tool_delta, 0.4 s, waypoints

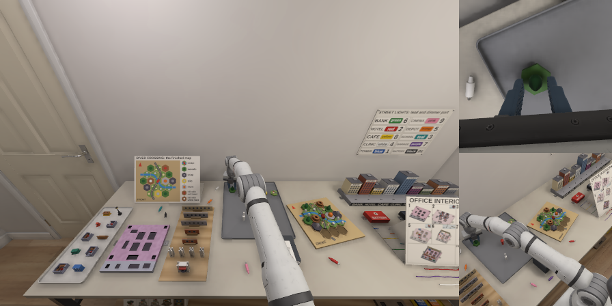R 20 728 800, 3 100 10, 96 0 -28, 32. Base. Camera 770, 0 50 87, 100 0 0

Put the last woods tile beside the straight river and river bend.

R500499511500500500500 B500500500
